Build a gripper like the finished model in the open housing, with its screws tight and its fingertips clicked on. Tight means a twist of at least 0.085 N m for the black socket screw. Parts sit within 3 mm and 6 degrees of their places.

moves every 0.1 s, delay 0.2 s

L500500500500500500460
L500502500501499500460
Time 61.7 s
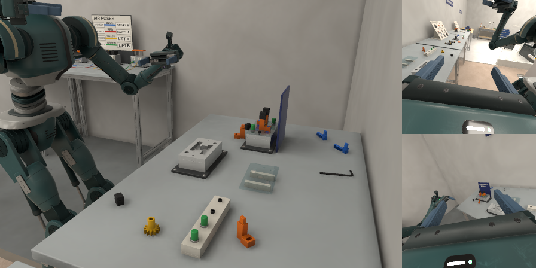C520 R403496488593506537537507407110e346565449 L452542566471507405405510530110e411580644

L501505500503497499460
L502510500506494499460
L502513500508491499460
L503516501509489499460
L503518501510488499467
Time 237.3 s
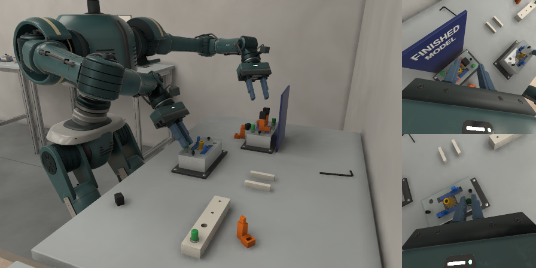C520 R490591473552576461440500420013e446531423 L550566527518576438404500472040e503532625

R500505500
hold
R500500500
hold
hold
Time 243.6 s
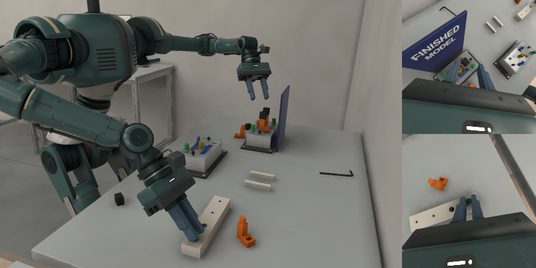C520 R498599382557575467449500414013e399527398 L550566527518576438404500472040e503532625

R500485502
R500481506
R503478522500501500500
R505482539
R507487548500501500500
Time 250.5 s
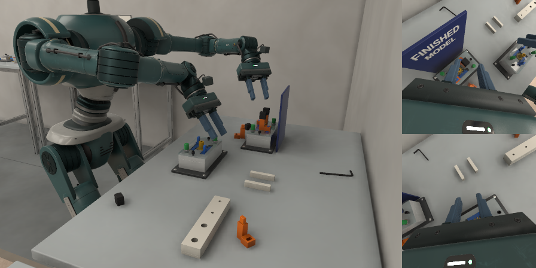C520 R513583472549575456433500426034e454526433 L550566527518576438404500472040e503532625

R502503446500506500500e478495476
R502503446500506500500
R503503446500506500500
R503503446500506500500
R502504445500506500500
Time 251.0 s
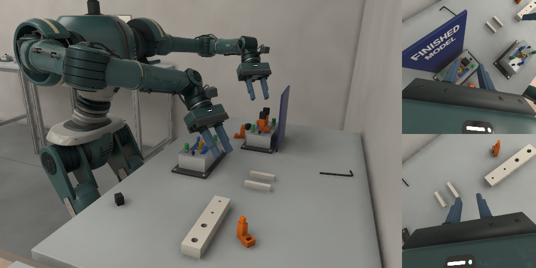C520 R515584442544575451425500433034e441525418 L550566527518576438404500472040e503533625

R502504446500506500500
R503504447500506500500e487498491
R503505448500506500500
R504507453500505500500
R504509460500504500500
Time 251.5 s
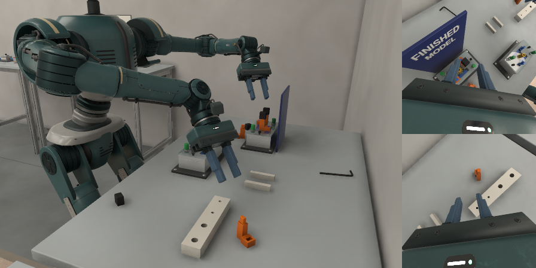C520 R517586413538576447418500442034e432525410 L550566527518576438404500472040e503533625

R505510472499503500500
R504510483499502500500
R503507493
hold
hold
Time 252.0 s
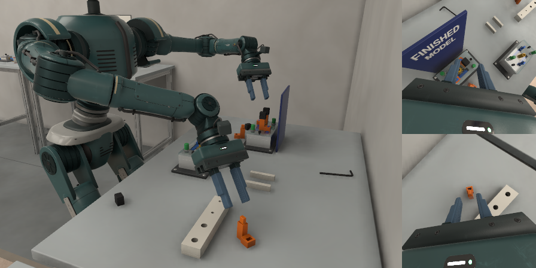C520 R519591396534575444415499447034e430528410 L550566527518576438404500472040e503533625

hold
R500500500
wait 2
R502506497
R503511493501499500500
R504515491
R505516491500499499500
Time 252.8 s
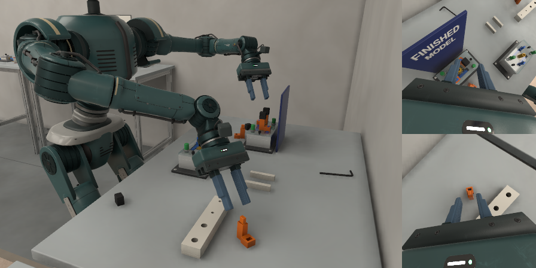C520 R519592396534575444415499447034e431529410 L550566527518576438404500472040e503533625

R505516492500499499500
R505514492
R504511494500499500500
R502507496500499500500
hold
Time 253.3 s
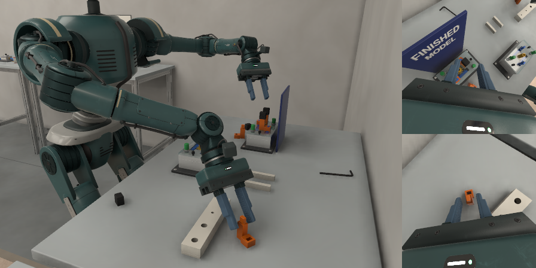C520 R522600391536576445416500446034e432534412 L550566527518576438404500472040e503533625

hold
R500500500500500500466
hold
hold
hold
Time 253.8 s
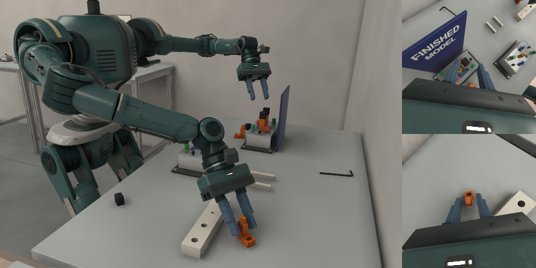C520 R522602390536576445416500445024e433535412 L550566527518576438404500472040e503533625

hold
hold
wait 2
R500494501500499500500
R499488504500498500500
R496482516500496500500
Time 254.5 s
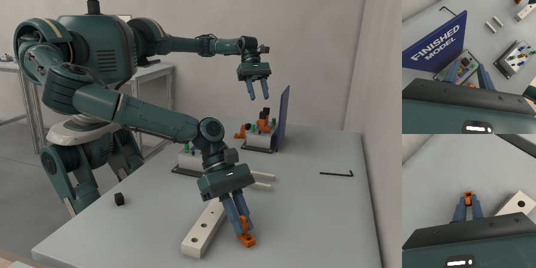C520 R523602390537576446417500445013e433534412 L550566527518576438404500472040e503533625

R492480530500493500500
R490481541500491500500e491485493
R488484547500490500500
R487487550500490500500
R486488551500490501500
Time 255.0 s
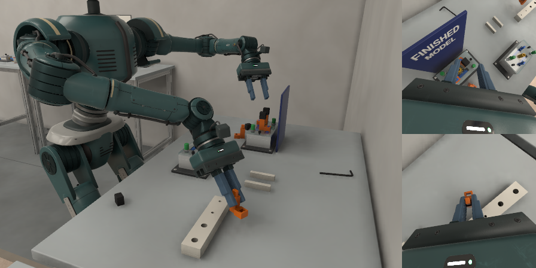C520 R519593405543575450424501436013e429529409 L550566527518576438404500472040e503533625

R486489552500490501500
R486489552500490500500
R487489552500490500500e507491503
R487489552500490500500
R486489552500490501500
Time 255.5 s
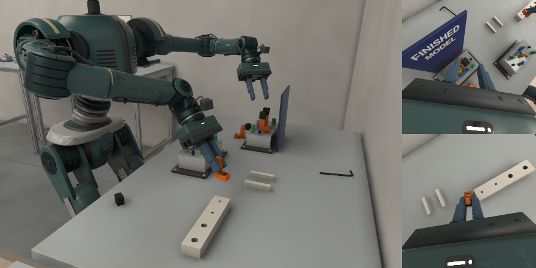C520 R511586432551575459437500422013e427526408 L550566527518576438404500472040e503533625

R486489551500490501500
R487489552500490500500
R487491551501490500500e519497514
R487495547500491500500e520497515
R489499540500492500500e519500516
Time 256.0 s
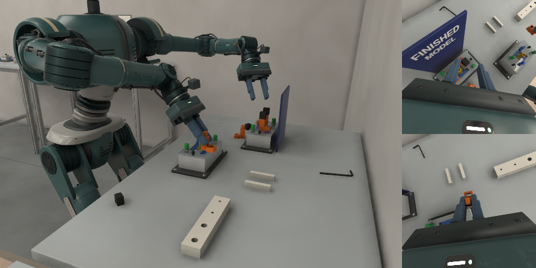C520 R503580460558575469453500412013e435523413 L550566527518576438404500472040e503533625

R493505528500494500500e514502512
R496510515500496500500e508506507
R498508506
R500503502
hold
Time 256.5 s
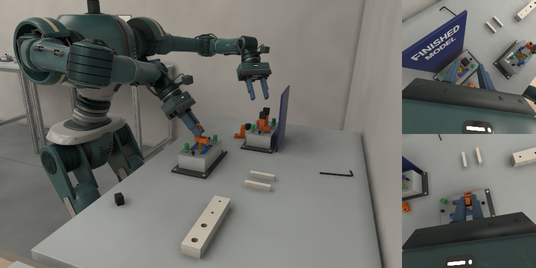C520 R499582476561575476463500407013e443524420 L550566527518576438404500472040e503532625

R500500500
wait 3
R500501499
hold
R500502499
R500503500
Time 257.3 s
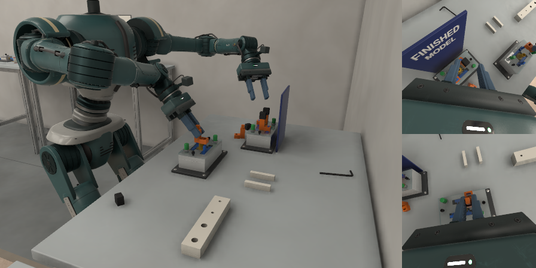C520 R499583476561575476463500407013e443524420 L550566527518576438404500472040e503532625

R500504500
R500505500
R500506500
R500506500
R500505501
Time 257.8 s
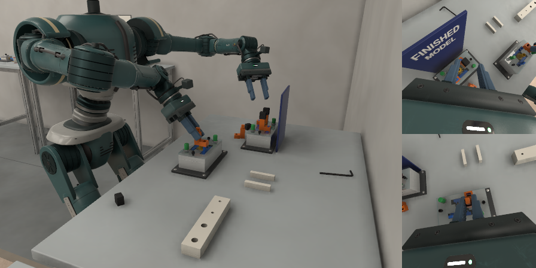C520 R499585476561575476463500407013e443526420 L550566527518576438404500472040e503532625

R500505501
R500506500
R500506500
R500506500
R500504500
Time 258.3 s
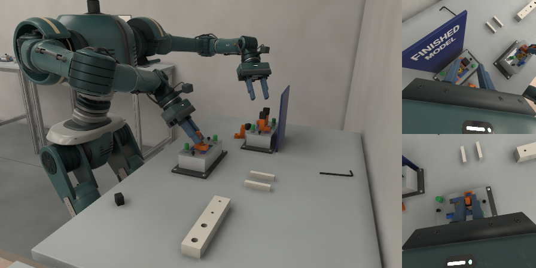C520 R499588476561575476463500407013e443528420 L550566527518576438404500472040e503532625

R500500500
hold
hold
hold
hold
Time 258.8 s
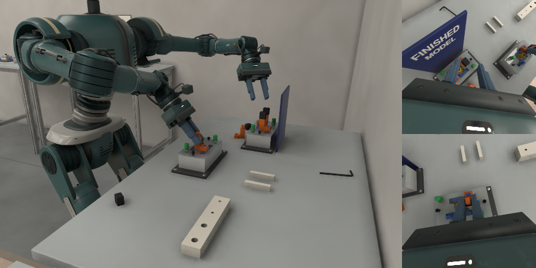C520 R499588476561575476463500407013e443528420 L550566527518576438404500472040e503533625

hold
R500500500500500500510
hold
hold
hold
hold
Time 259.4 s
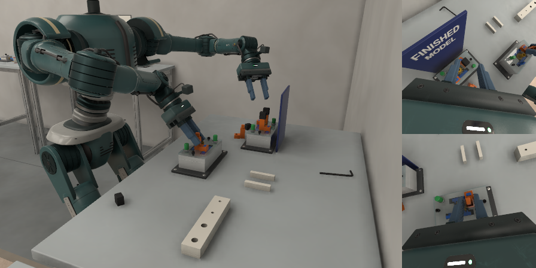C520 R499588476561575476463500407023e443528420 L550566527518576438404500472040e503532625

hold
R499497500 L498502501500497500494
R499493500 L496504502501494500500
R500489500 L494506503501491501500
R500486500 L493507504502488501500
R500482500 L491509506502485501500
R500481497 L490511506502483501500
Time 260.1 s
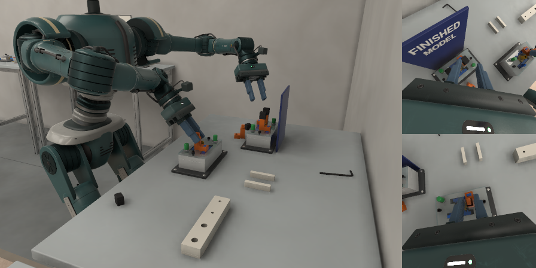C520 R499586476561575476463500407023e443527420 L549568528522577440406500465034e502532627

R502483484500496501500 L490511506502483501500
R504486470501492501500 L490511506503483502500
R504495460501490501500e457490470 L489510506502483502500
R504503456500489501500e453495471 L489510505502483502500
R504508455500489501500e454499476 L490511506502483502500
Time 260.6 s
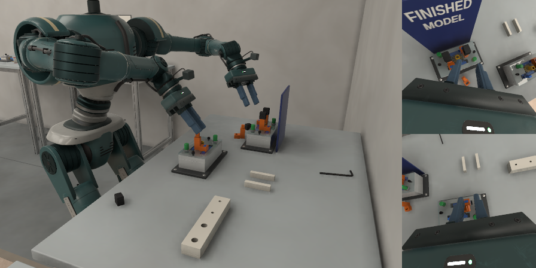C520 R500577469562576480468500405023e436521413 L544573531537580453421500438034e501533628

R504509456500490500500 L490511506502483502500
R504508461500491500500 L489511507501483502500
R503507469500492500500 L489511507501483502500
R502504479500495500500 L490512506501483502500
R501503487500497500500 L491512506502483503500
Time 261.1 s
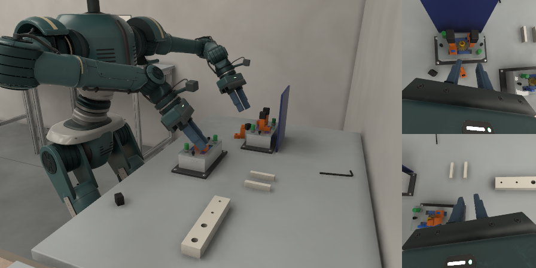C520 R502580445564577493489500401023e411520401 L537580535548583470447500415034e503536625

R501501493 L491513506502483503500
L492514505501484502500
L495514505501485502500
L498513504501487502500
L501511501500491502500
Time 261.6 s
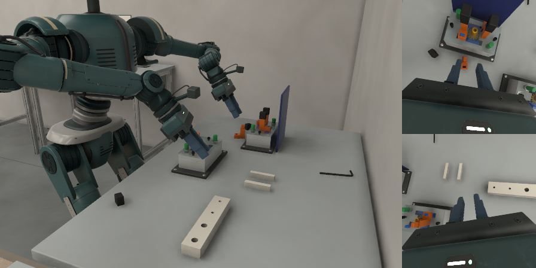C520 R503581439564577495493500400023e408521400 L533586537550585486473500404034e506541620

L502508500500494501500
L502505500
L501502501500499500500
hold
hold
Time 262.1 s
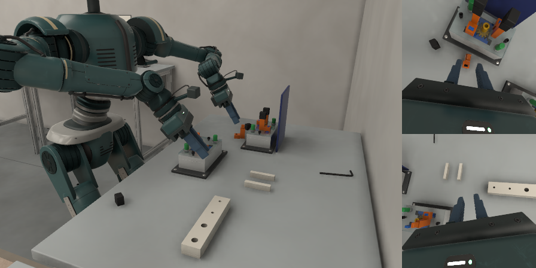C520 R503581439564577495493500400023e408521400 L533591538550586494488500401034e507544616

hold
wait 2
L503505499e502498499
L507511499
L509515500
L510516500
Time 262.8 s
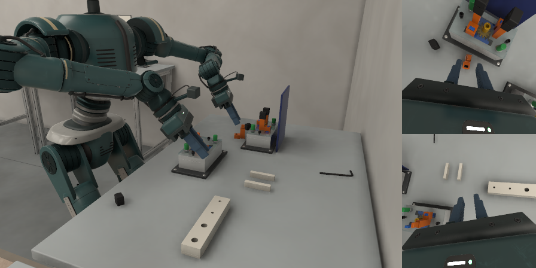C520 R503581439564577495493500400023e408521400 L534594538550586494489500401034e507544616

L509516499500499500500
L508515499
L506511499
L504507500
L502503500
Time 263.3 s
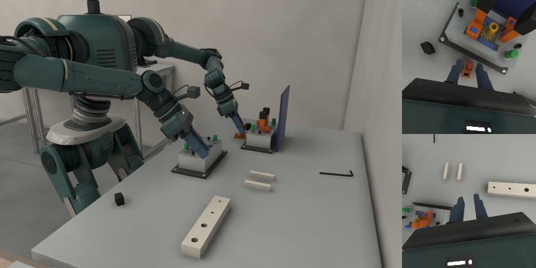C520 R503581439564577495493500400023e408521400 L539601538550586495490500401034e507546615

hold
hold
L500500500500500500466
hold
hold
hold
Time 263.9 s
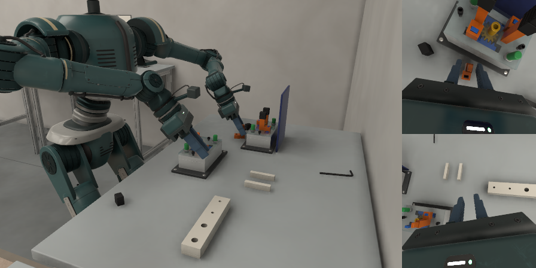C520 R503581439564577495493500400023e408521400 L540602538550586495490500401032e507547615

hold
hold
hold
hold
L500494500
L499488498500501500500
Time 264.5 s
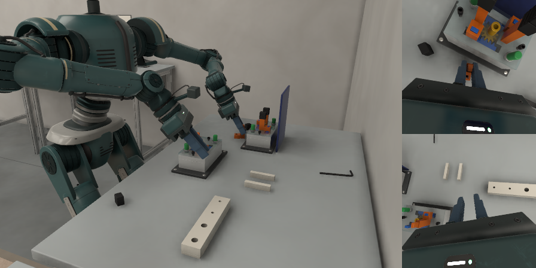C520 R503581439564577495493500400023e408521400 L540602538550587495490500401013e507547615

L494479492500502500500
L487473483500504501500
L479472472500505500500
L473477465500506500500
L471482462500506500500e515504459
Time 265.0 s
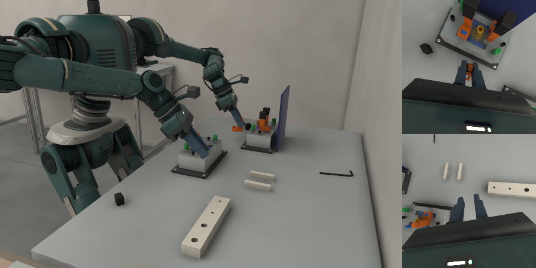C520 R503581440564577495493500400023e408521400 L536592533549587493485500401013e509545613

L470484461500505500500
L469486460500505500500
L469487460500506500500e512492451
L469488460500506500500e512478450
L469489461500506500500e508476450
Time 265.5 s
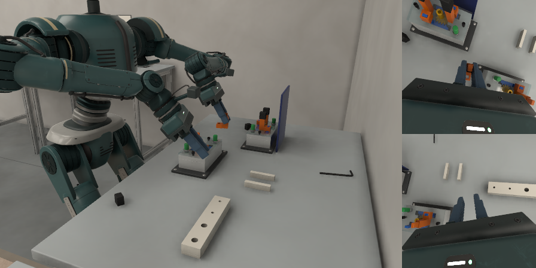C520 R503581439564577495493500400023e408521400 L520583511548587488475500403013e517548591

L472494464500505501500e503481455
L476498469500505501500e500484462
L483504479e499488474
L491509488499502500500e499494487
L496507495e499500496
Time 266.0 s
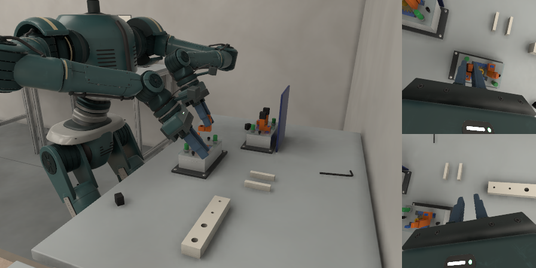C520 R503581439564577495493500400023e408521400 L505580492547587484466501406013e520537563

L499503499500501500500
hold
hold
hold
hold
hold
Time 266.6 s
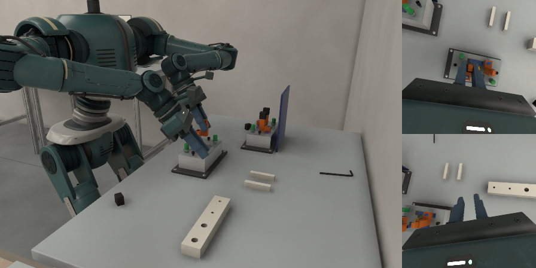C520 R503581439564577495493500400023e408521400 L504582490547587482465500406013e520536562

hold
L500501500
L500502500
L500503500
L500504500
L500505500
L500505500
L500505500
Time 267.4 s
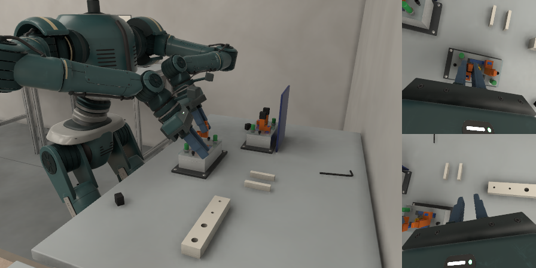C520 R503581439564577495493500400023e408521400 L504584490547587483465500406013e520538562

L500505500
L500506500
L500506500
L500506500
L500505500
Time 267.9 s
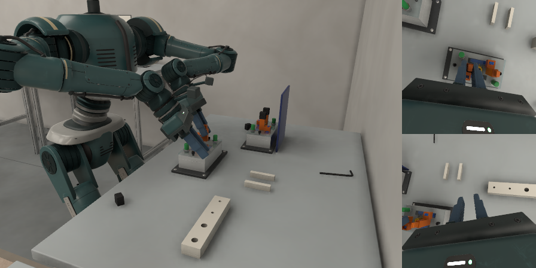C520 R503581439564577495493500400023e408521400 L504587490547587483465500406013e519539562

L500504500
L500500500
hold
hold
hold
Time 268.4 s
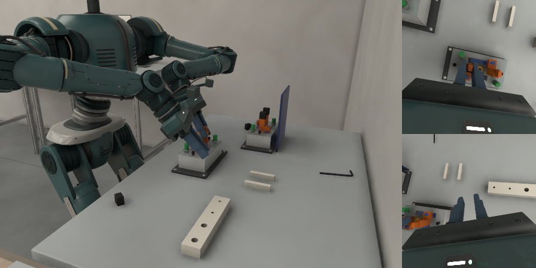C520 R503581439564577495493500400023e408521400 L504588490547587483465500406013e519540562

hold
hold
L500500500500500500510
hold
hold
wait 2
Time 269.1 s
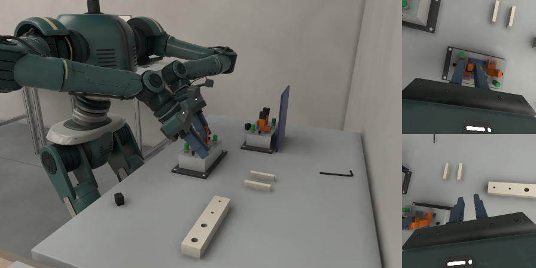C520 R503581439564577495493500400023e408521400 L504588490547587482465500406023e519540562

hold
L500496500
L500492500
L500487500
L500483500
L502478502500499500500
L505477508500496499513e503483503
L513485523499490498500e505478516
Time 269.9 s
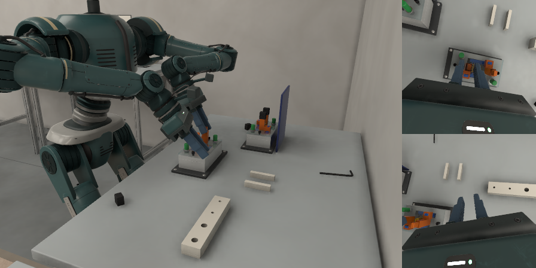C520 R503581439564577495493500400023e408521400 L504582490547587482465500406023e520536562

L521496537499484498500e506479529
L525504544499482498500e504490536
L525508544500482498500
L524511544500481498500
L524512544500481497500
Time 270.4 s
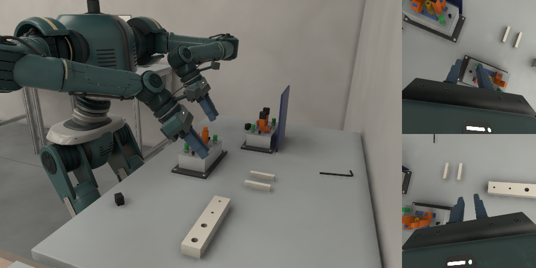C520 R503581440564577495493500400023e408521400 L512577504552585491484499401036e522529573

L524511544501482497500
L523511544501482498500
L523511544501481498500e493500534
L523512544501481497500
L523512543501482497500
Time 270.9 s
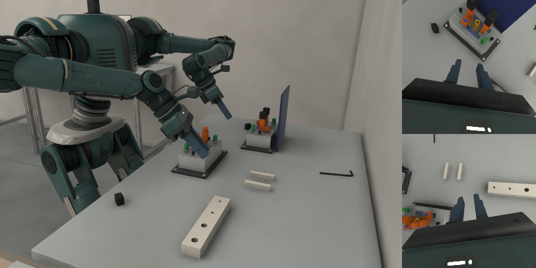C520 R503581439564577495493500400023e408521400 L524583529555583510519500402036e520532593

L523513542501482498500
L521514538501483498500
L518514531502486498500
L514513521501490498500
L510511512501494499500
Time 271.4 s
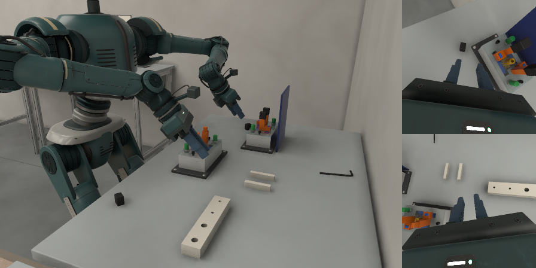C520 R503581440564577495493500400023e408521400 L536590552552580530550499414036e514533608

L505507506
L501502501500499500500
L500500500
hold
hold
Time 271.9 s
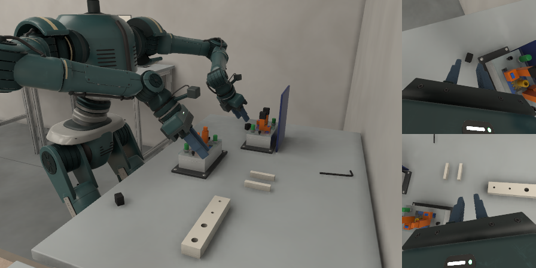C520 R503581439564577495493500400023e408521400 L540595558550579537559500420036e513534611

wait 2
L504505503500504500500
L508511507500507500500
L511514509500507500500
L511515508500505500500e496498508
L510515506500503500500
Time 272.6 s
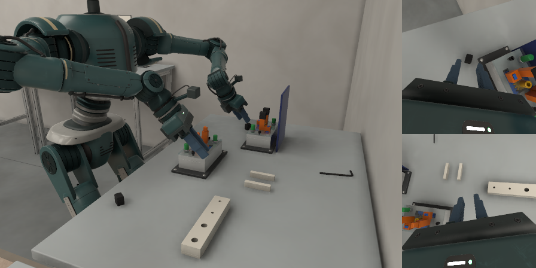C520 R503581440564577495493500400023e408521400 L543598560552579534554500416036e511535614

L509513504
L506510503
L503506502
hold
L500501500
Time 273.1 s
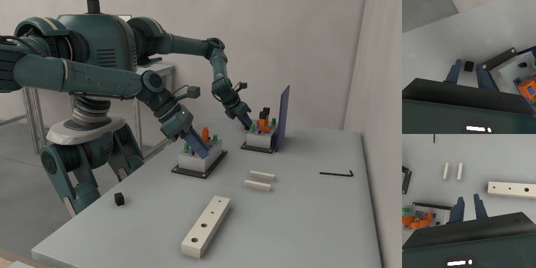C520 R503581440564577495493500400023e408521400 L547604563553579532551500414036e510535615

L500500500500500500464
hold
hold
hold
hold
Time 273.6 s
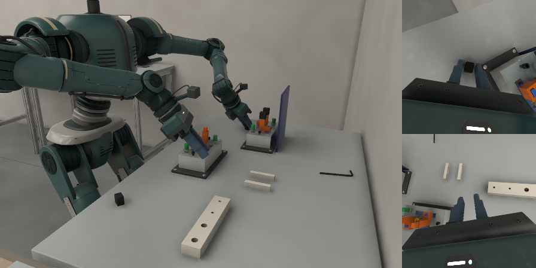C520 R503581439564577495493500400023e408521400 L547605563553579532551500414019e510535615

hold
hold
hold
L500495500500501500500
L499489497500502500500
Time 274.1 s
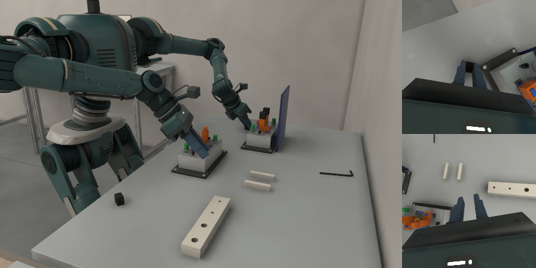C520 R503581439564577495493500400023e408521400 L547605563553579532551500414016e510535615

L493481487500506500500
L486477476500510500500
L480477466500513500500
L477479460500514500500
L474481457500515501500e513497474
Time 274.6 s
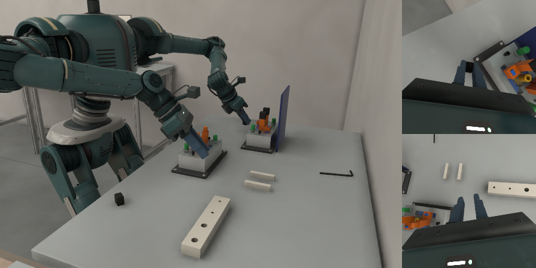C520 R503581439564577495493500400023e408521400 L542595554557579524539500408016e512533613

L474483457500515501500e514494471
L474483457500515500500
L474483457500515500500
L473483456500515501500
L473483457500515501500
